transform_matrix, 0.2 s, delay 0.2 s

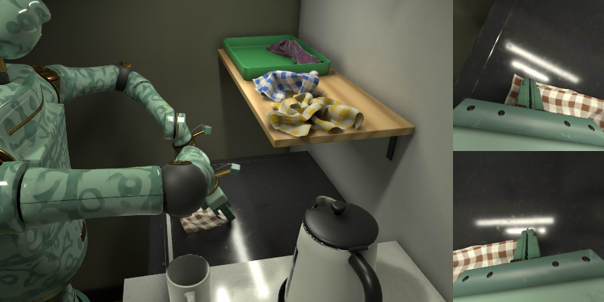R 522 39 21, 47 7 -88, 15 -99 0, 2. L 481 256 17, 36 7 -93, 20 -98 0, 2. Base. Camera 348 -768 679, 18 86 -48, 98 -21 -1
right matrix: 0.870 0.149 0.469 0.522 0.130 -0.989 0.072 0.039 0.475 -0.001 -0.880 0.021; gripper: 0.002
left matrix: 0.911 0.196 0.364 0.481 0.184 -0.981 0.070 0.256 0.370 0.003 -0.929 0.017; gripper: 0.002
base: 0.000 0.000 0.000

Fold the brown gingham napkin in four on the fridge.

right matrix: 0.871 0.148 0.468 0.521 0.130 -0.989 0.071 0.039 0.474 -0.001 -0.881 0.019; gripper: 0.007
left matrix: 0.911 0.197 0.363 0.481 0.184 -0.980 0.069 0.257 0.369 0.004 -0.929 0.016; gripper: 0.012
